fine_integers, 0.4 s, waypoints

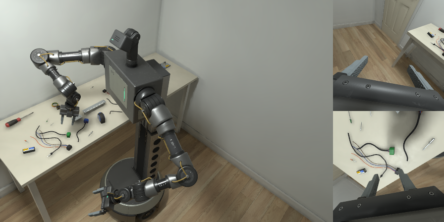R 393 -206 162, 29 1 -96, -90 35 -27, 54. L 467 370 122, 68 -47 -55, -55 -83 3, 110. Base. Camera 653 1034 1404, -49 -56 -67, -81 57 12
39287,-20640,16242,-16429,23762,-2312,5389,46694,37040,12172,24316,-7065,12865,11000,0,0,0

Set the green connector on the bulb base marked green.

37162,-22432,15335,-11260,27720,-1189,5389,46709,37093,12190,24316,-7066,12867,11000,0,0,0
